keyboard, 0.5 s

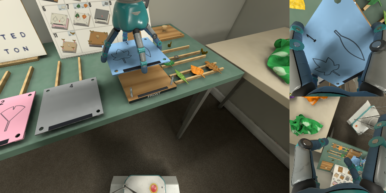R 401 -169 169, 0 100 0, -100 0 0, 51, tips 0 -35 121, 94 0 111, 0 30 118, -94 0 111. L -33 183 313, 0 100 0, 92 0 38, 126, tips 0 84 116, 85 0 116, 0 -85 116, -84 0 116. Base. Head 0 50. Camera 1074, 0 77 64, 100 0 0

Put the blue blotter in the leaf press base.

R> z14 thumb 0 -4 0 index 1 0 -1 middle 0 7 2 ring -1 0 -1 L> d28 f34 s6
